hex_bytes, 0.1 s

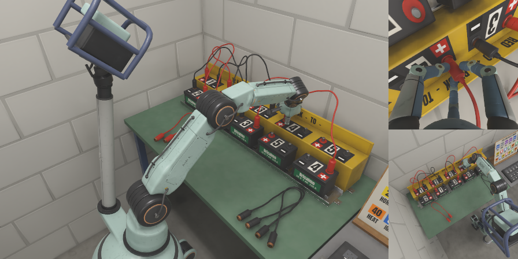R 370 773 1094, 12 82 55, 21 -57 80, 24, tips 0 -16 143, 18 12 145, -19 13 145. Base. Camera 949, -3 61 80, 100 5 0

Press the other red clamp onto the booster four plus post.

80282C7BB800800800D39800800800800800800800800800800800800
